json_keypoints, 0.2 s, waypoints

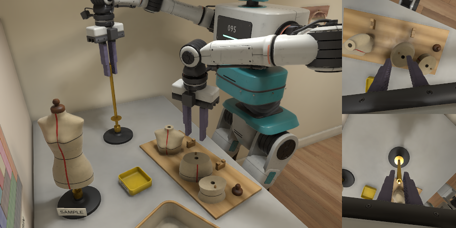R 576 -136 286, 0 0 -100, -88 -48 0, 22. L 401 207 166, -8 -5 -100, -52 85 0, 40. Base. Camera 748 808 604, -36 -81 -47, -91 41 -1
{"right": {"points": [575.7, -135.4, 406.3, 594.0, -125.6, 286.2, 557.2, -145.8, 286.3]}, "left": {"points": [410.6, 213.3, 285.2, 385.5, 232.4, 165.6, 416.5, 181.2, 165.9]}, "base": [0.0, 0.0, 0.000]}

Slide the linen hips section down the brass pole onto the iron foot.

{"right": {"points": [576.3, -134.7, 406.3, 583.4, -127.9, 286.2, 569.3, -142.1, 286.3]}, "left": {"points": [410.6, 213.2, 285.0, 385.5, 232.4, 165.4, 416.5, 181.2, 165.7]}, "base": [-0.1, 0.0, 0.000]}
